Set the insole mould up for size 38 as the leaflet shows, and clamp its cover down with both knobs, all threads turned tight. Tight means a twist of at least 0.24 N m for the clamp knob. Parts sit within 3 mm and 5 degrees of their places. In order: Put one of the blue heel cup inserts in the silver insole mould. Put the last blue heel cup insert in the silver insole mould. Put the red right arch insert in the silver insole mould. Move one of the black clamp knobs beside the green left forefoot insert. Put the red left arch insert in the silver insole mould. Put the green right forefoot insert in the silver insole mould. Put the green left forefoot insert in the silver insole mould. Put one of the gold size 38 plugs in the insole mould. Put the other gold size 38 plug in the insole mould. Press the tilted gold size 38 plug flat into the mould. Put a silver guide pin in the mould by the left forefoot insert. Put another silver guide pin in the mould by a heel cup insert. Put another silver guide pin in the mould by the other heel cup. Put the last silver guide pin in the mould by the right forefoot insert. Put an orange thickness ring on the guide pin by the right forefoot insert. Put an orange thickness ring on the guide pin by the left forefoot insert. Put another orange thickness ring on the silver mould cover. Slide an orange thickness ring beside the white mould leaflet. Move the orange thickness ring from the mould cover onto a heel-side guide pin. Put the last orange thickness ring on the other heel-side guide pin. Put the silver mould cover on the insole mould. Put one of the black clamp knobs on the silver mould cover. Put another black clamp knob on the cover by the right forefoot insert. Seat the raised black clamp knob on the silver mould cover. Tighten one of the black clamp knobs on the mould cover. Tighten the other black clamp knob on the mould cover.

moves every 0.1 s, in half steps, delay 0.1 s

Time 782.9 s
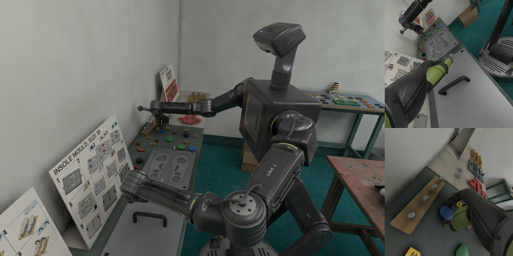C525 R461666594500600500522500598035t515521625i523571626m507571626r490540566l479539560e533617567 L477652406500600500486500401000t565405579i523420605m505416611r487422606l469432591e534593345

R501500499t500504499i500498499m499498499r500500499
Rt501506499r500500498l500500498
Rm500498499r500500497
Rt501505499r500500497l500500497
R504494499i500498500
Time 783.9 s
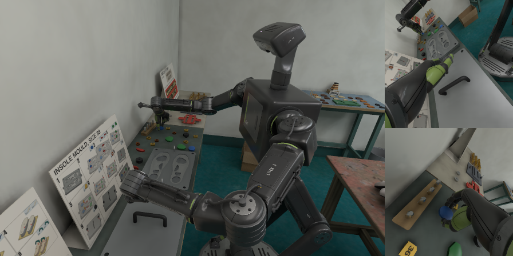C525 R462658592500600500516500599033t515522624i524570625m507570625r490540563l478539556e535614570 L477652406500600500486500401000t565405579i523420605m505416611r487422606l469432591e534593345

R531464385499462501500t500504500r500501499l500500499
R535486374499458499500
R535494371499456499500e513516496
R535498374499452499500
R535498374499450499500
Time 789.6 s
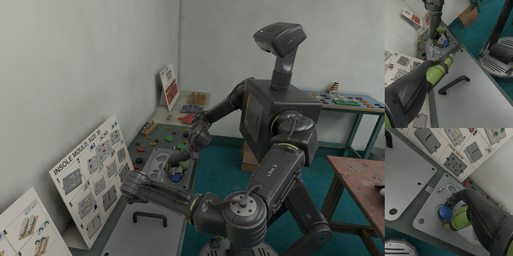C525 R492662471500600500401500516034t515521625i524570626m507571626r490541562l478539556e523628542 L477652405500600500486500401000t565405579i523420605m505416611r487422606l469432591e534593346

R503466506500494500500t500488499i500511499r500500502l500500502
R507450526500480500500t500494500i500507500m500506500r500499503
R513446550500464500500t500499500i500502500r500499503l500500502
R520458579500446500500
R528476599499434499500t500501500l501500501e581422658
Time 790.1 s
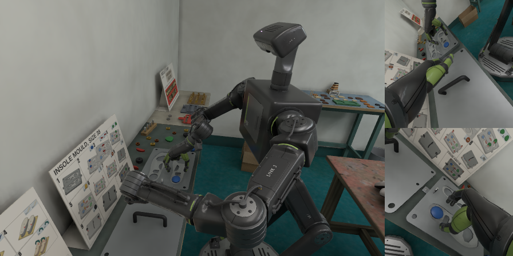C525 R494653476500600500400500501057t515510624i524582625m507582625r490540565l478539558e523623550 L477652405500600500486500401000t565405579i523420605m505416611r487422606l469432591e534593346

R534492609499424499500t500501500l501500501e625412662
R534498609500418500500e642394642
R529498598499424501500e619380602
R524498583499436501500e586380565
R522500575499442499500
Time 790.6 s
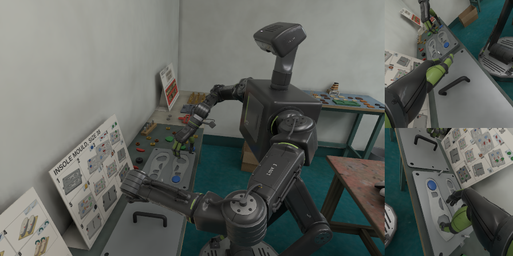C525 R502650505500600501425500434055t515512624i524582625m507582625r490540566l479539559e556591589 L477652406500600500486500401000t565405579i523420605m505416611r487422606l469432591e534593346

R518500573499448499500
R516500572500452500500
R521500570500454500500
R525502575499454499500
R526506582499454499500
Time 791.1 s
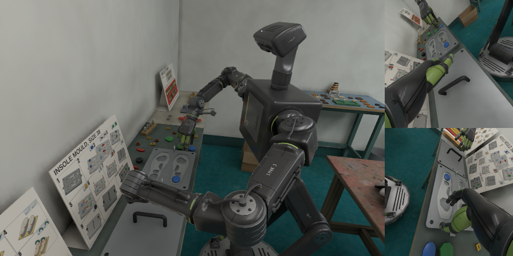C525 R507650522500600501458501409055t515512624i524582625m507582625r490540566l479539559e564575593 L477652406500600500486500401000t565405579i523420605m505416611r487422606l469432591e533593346

R524514583500458500500
R523534573500474500500
R521550556
R513552532
R507540510
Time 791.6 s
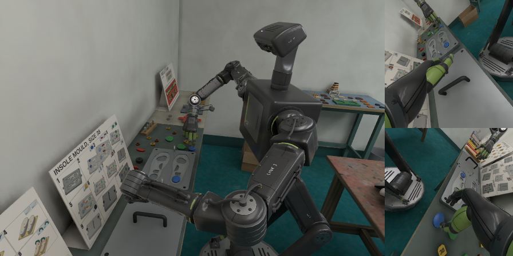C525 R513658542500600500485500401055t515512624i524582625m507582625r490540566l479539559e568569593 L477652406500600500486500401000t565405579i523420605m505416611r487422606l469432591e533593346

R503520500
hold
hold
R503498497
hold
hold
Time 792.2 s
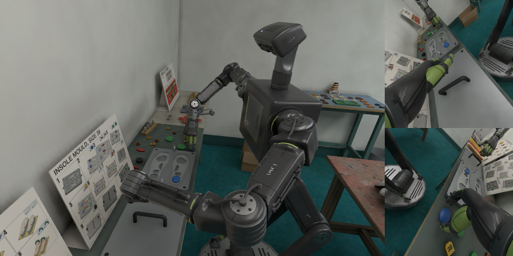C525 R513662543500600500485500401055t515512624i524582625m507582625r490540566l479539559e567571593 L477652406500600500486500401000t565405579i523420605m505416611r487422606l469432591e533593346

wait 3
R502496496
hold
hold
R500500500t500501500i500499500m500499500
R496506504t500505500i500495500m500495500
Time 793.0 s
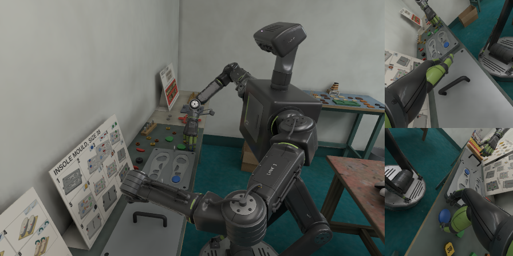C525 R513662542500600500485500401055t515512624i524582625m507582625r490540566l479539559e567571593 L477652406500600500486500401000t565405579i523420605m505416611r487422606l469432591e533593346

R493512507m500495500
R496516504t500505500i500495500m500495500
R500518500t500504500i500495500m500495500
R501510499t500504500i500495500m500495500
Rt500499500i500495500m500499500
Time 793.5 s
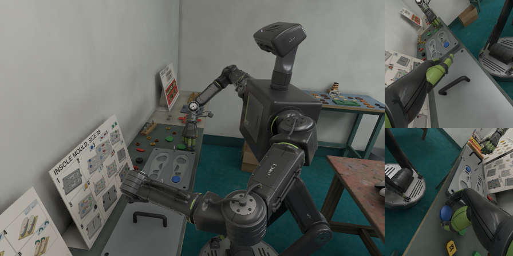C525 R511666543500600500485500401043t515517625i524575625m507575626r490540566l479539559e566574593 L477652406500600500486500401000t565405579i523420605m505416611r487422606l469432591e533593346

Rt500503500i499499500m500498500
Rt500504499i499500500m500498499r500500498l500500499
Rt501506499l500500498
Ri500499499r500500497l500500497
Rt500504500i500498500r500501498
R501496499m500497500
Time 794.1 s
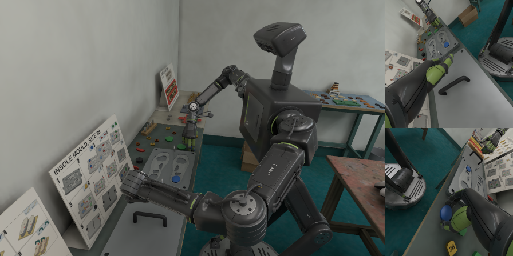C525 R511666544500600500485500401042t515517624i524574625m506574625r490540563l479539557e566574593 L477652406500600500486500401000t565405579i523420605m505416611r487422606l469432591e533593346

R501480499
R499458496
R488432478
R475420458
R458436430
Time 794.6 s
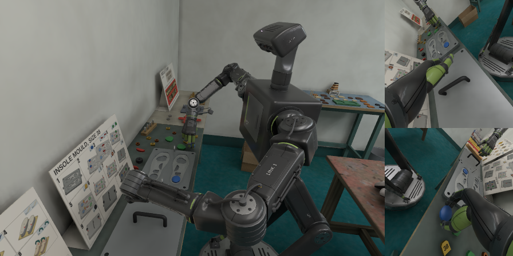C525 R510659542500600500485500401042t515517625i524574626m506574626r491541562l479539556e567571593 L477652406500600500486500401000t565405579i523420605m505416611r487422606l469432591e533593346

R442460406
R436482393
R433494390
R435498392499502501500e408588451
R437496392
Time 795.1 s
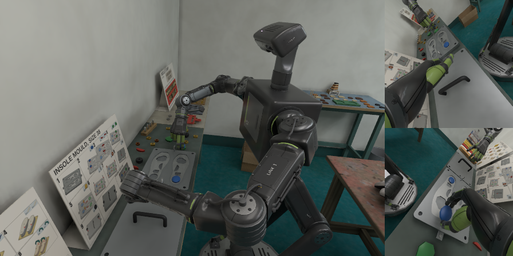C525 R495649518501600501486501401042t515517625i524574626m506574626r491541562l479539556e553591589 L477652406500600500486500401000t565405579i523420605m505416611r487422606l469432591e533593346

R437496392
R437498392
R435500392
R439506396
R448522410500498503500
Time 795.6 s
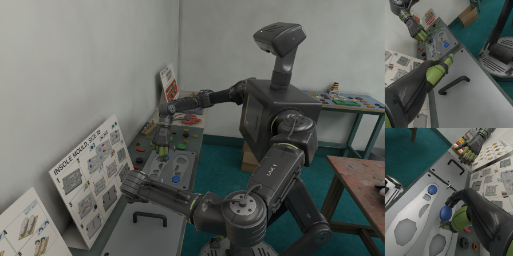C525 R477650490501600500485500401042t515517625i524574626m506574626r491541562l479539556e527607569 L477652406500600500486500401000t565405579i523420605m505416611r487422606l469432591e534593346

R458540427
R477546459
R495542486499500501500
R503524503
R503508503
